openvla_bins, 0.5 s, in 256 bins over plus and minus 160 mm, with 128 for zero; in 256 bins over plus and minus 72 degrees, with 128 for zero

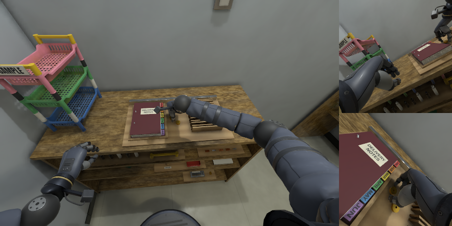R 11 21 764, 0 66 75, -26 -72 64, 20, tips 15 23 124, 15 71 126, 6 43 74, -10 40 66, -21 39 60. L -292 159 542, 7 12 99, 7 99 -13, 8, tips 15 -35 124, 21 -58 126, 4 -58 125, -12 -59 122, -28 -61 109. Base. Head -8 48. Camera 612, 0 -66 -75

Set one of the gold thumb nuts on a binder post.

128 129 129 128 128 128 27 128 133 128 128 123 128 128 128 128 128 128 128 128 128 128 128 128 128 128 128 128 22 128 128 128 128 128 128 128 128 128 128 128 128 128 128 128 128 128 128 128 128
